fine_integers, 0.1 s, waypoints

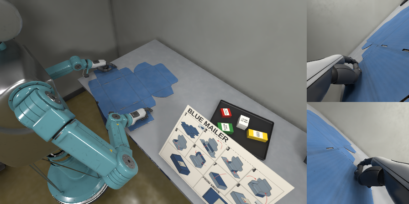R 440 -245 765, 37 -5 -93, 92 -14 37, 0, tips 33 78 94, 29 110 121, 5 41 64. L 507 220 766, 37 -6 -93, -92 14 -38, 0, tips 33 -77 95, 29 -112 121, 5 -40 64. Base. Camera 98 -679 1622, 42 45 -79, 74 -68 1
43964,-24481,76503,21465,18512,3699,0,3252,7786,9400,2857,11011,12104,526,4052,6403,50692,21973,76607,-18675,21673,-4326,0,3269,-7715,9509,2910,-11173,12099,548,-4011,6404,0,0,0

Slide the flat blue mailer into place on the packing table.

41840,-24015,76203,20961,19151,3735,0,3262,7388,9796,2845,10947,12140,524,3965,6414,46137,22896,76400,-18646,21755,-4179,0,3172,-7716,9606,2904,-10878,12217,545,-4013,6395,2,-22,-1
